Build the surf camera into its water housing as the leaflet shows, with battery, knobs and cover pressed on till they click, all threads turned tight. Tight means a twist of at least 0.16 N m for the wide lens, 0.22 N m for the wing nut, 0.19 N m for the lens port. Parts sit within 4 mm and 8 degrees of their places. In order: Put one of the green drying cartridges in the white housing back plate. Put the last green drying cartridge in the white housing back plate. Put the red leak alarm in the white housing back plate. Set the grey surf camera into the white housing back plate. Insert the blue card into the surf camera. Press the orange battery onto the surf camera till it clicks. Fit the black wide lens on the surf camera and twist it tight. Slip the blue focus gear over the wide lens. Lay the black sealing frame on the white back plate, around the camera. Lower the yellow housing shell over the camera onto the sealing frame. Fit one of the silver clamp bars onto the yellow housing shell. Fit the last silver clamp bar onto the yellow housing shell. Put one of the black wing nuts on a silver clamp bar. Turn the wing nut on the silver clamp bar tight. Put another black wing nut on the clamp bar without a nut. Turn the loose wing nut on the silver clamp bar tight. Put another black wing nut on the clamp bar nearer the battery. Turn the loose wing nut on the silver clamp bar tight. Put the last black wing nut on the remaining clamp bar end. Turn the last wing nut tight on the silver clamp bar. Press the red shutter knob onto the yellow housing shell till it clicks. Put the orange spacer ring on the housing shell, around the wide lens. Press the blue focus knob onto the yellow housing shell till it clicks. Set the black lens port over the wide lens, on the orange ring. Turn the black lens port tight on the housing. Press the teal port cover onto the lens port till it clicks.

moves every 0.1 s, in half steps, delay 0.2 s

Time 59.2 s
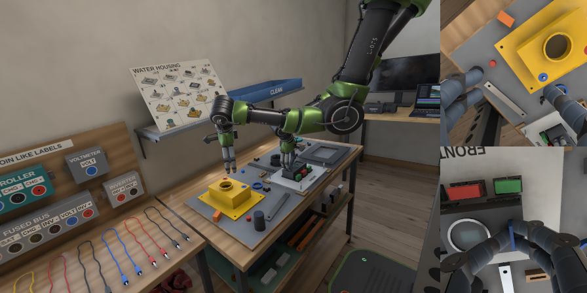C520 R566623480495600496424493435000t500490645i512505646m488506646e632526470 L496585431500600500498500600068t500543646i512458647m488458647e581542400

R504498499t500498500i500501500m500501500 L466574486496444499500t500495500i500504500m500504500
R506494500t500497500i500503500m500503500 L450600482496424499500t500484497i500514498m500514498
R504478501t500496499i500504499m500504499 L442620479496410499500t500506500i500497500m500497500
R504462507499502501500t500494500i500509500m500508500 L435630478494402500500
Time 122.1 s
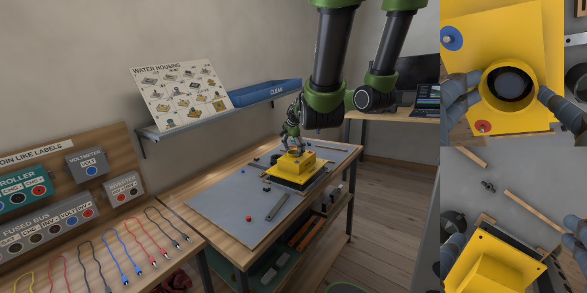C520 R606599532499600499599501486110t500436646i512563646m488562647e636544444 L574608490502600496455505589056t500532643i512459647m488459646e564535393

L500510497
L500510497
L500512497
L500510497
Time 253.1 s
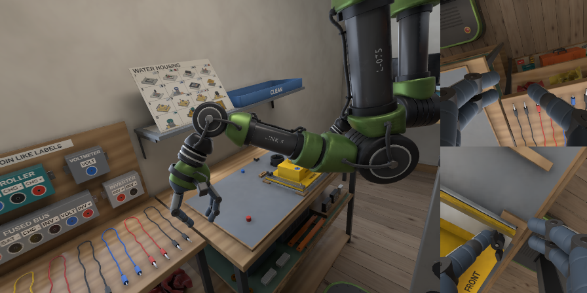C520 R619627491490600502597510476040t500468647i512524647m488524646e637549403 L475579352500600499408499462031t500525645i512476647m488476647e573549348

Rt500530490
Rt500531490
R516500499500500497500t500532489 Lt500509500i500492500m500492500
R513500501t500533488 Lt500517500i500484500m500484500
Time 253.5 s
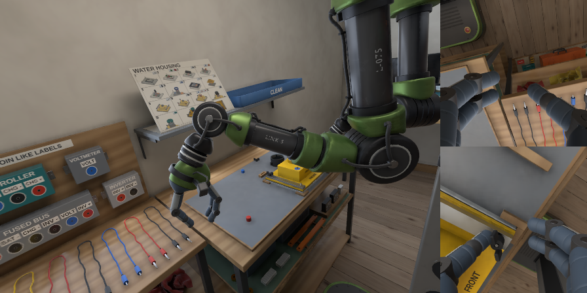C520 R619627491490600502596510476039t500468647i512524647m488524646e637549403 L475579351500600499408499462031t500525645i512476647m488476647e573549348

R510496504501500496500t500534488 Lt500524500i500477500m500477500
R507494504t500534487 Lt500526500i500473500m500473500
R506484503 Lt500524500i500475500m500475500
R508470503 Li500483499
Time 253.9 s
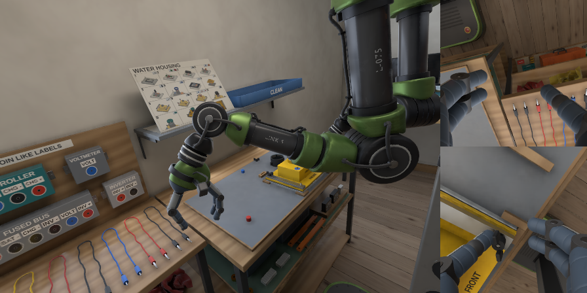C520 R619627492492600502597509476036t500472646i512524647m488524646e637549403 L475579351500600499408499462077t500548646i512454648m488454647e573549348

R500448508t500530487 Lm500492499
R483424520
R456412533499500499500
R424406551497498497500t500486506
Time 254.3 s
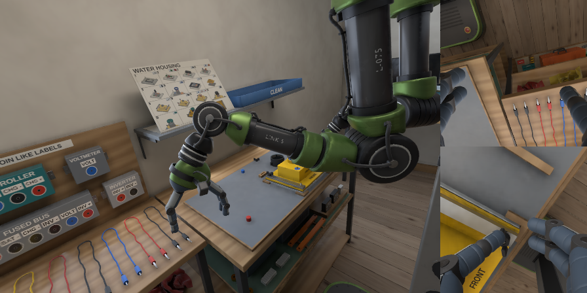C520 R618621493493600503597508476010t500497637i512524647m488524646e638549403 L475578352500600499407499462109t500564646i512437647m488438647e573549348

R403402564499498496500t500476511
R393400568499498496500t500477510
R391400570499498496500t500487504
R393400568500496497500
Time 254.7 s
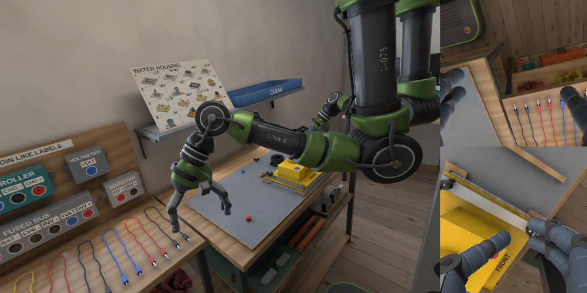C520 R605606502495600502597505477027t500481644i512524647m488524646e641550412 L475578352500600499407499462109t500564646i512437647m488437647e573549348

R397400567500496497500
R400402564
R410412557499498499500
R425428547499498499500
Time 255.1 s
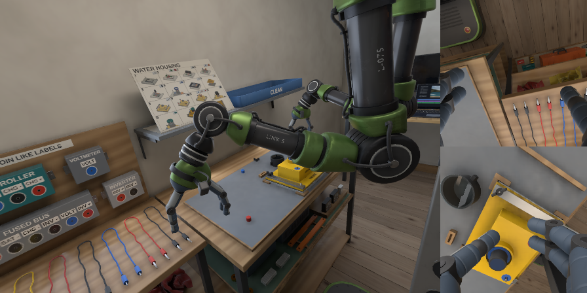C520 R588590513497600501598503479032t500475645i512524647m488524646e636551429 L475578352500600499408499462109t500564646i512437647m488437647e573549348

R448450533
hold
hold
R499496499
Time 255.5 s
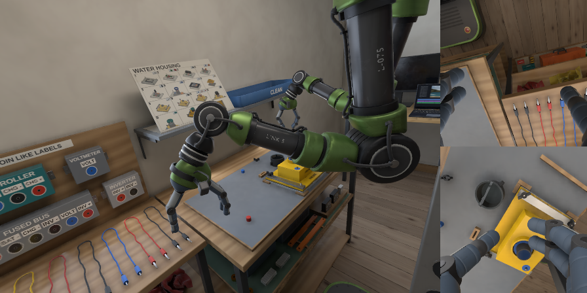C520 R577580519498600501598502479032t500475645i512524647m488524646e631549440 L475578352500600499408499462109t500564646i512437647m488437647e573549348

hold
hold
hold
hold
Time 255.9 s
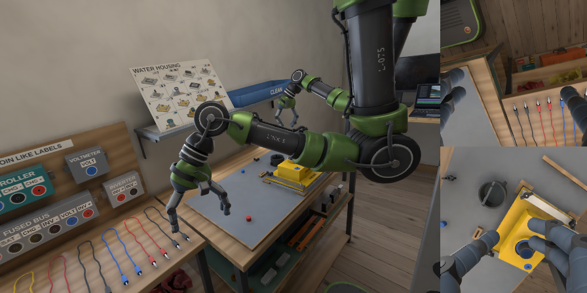C520 R577580519498600501598502479032t500475645i512524647m488524646e630549440 L475578351500600499408499462109t500564646i512437647m488437647e573549348

R504498499
L503498500
hold
R504498499
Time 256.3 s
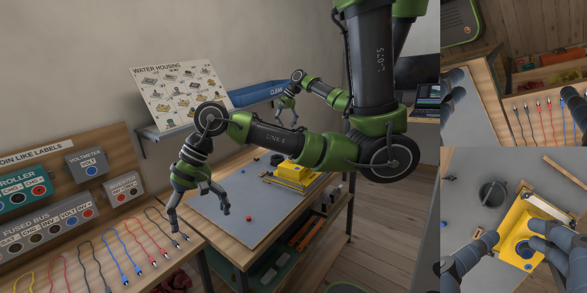C520 R577580520498600501598502479032t500475645i512524647m488524646e630549440 L475578352500600499408499462109t500564646i512437647m488437647e573549348

hold
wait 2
R501500499 L500500497
R501506499 L500506497
R501518499e499518501 L501520499e500518500
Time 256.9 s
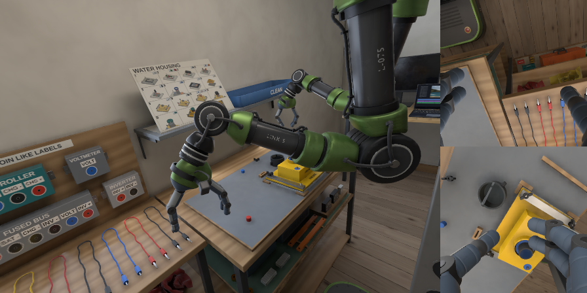C520 R577580520498600501598502479032t500475645i512524647m488524646e630549440 L475578352500600499408499462109t500564646i512437647m488437647e573549348

R501536499e499536501 L501536499e500536500
R501552499e499552501 L501552499e503552500
R501564499e500556500 L501564499e503556500
R501564499e500556500 L501564499e503556500
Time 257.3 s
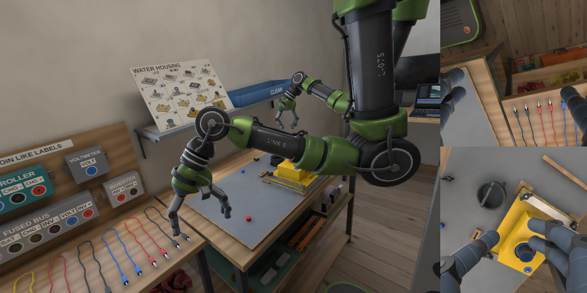C520 R577585520498600501598502479032t500475645i512524647m488524646e631553440 L475583352500600499408499462109t500564646i512437647m488437647e573554348

R500562497e501556499 L501564499e503556500
R501558499e500556500 L501558499e503556500
R501556499e500556500 L501556499e500556500
R501554499e499556501 L501554499e500556500
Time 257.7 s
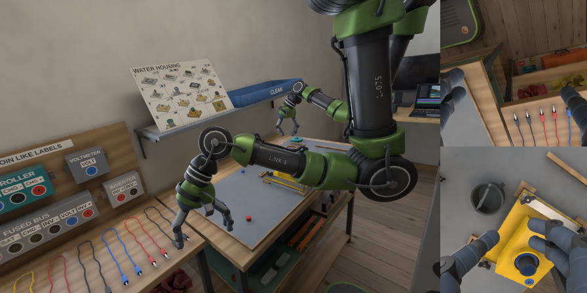C520 R577595520498600501598502479032t500475645i512524647m488524646e631562440 L475594352500600499408499462109t500564646i512437647m488437647e574562348

R501552499e499556501 L501552499e500556500
R501552499e499556501 L501552499e500556500
R501552499e499556501 L501552499e500556500
R501554499e499556501 L501554499e500556500
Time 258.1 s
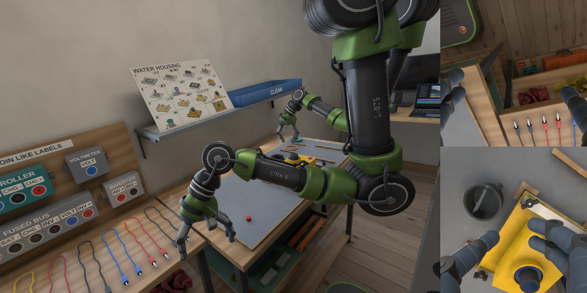C520 R577604520498600501598502479032t500475645i512524647m488524646e631571440 L475602352500600499408499462109t500564646i512437647m488437647e574571348

R501552499e499556501 L500552497e499556501
R501544499e499554504 L500546497e496556501
R501530499e499544504 L500532497e496546501
L501516499
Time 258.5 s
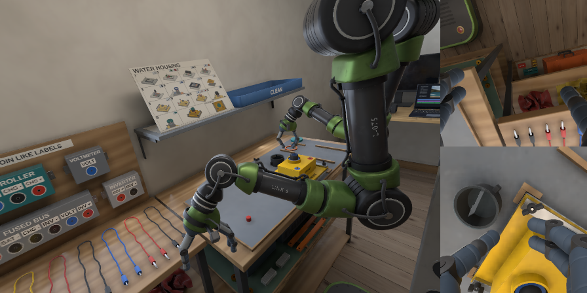C520 R577613520498600501598502479032t500475645i512524647m488524646e631580440 L475611352500600499408499462109t500564646i512437647m488437647e574580348

hold
hold
hold
R486482494499498499500
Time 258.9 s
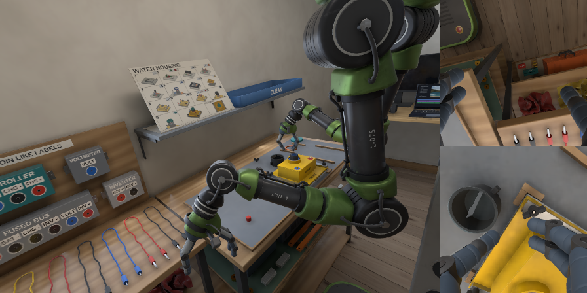C520 R577615520498600501598502479032t500475645i512524647m488524646e631584440 L475613352500600499408499462109t500564646i512437647m488437647e573584348

R465466496
R436468513500496497500
R414490536500496497500
R397520558499496496500
R390544574499496496500
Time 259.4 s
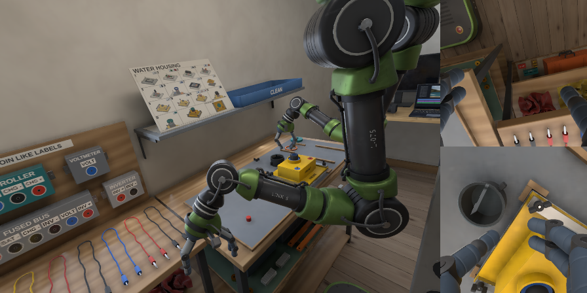C520 R571611520499600500598501481032t500475645i512524647m488524646e626582446 L476613352500600499408499462109t500564646i512437647m488437647e573584348

R387556582
R388562584500498497500
R390562582501498499500
R397560578501498499500
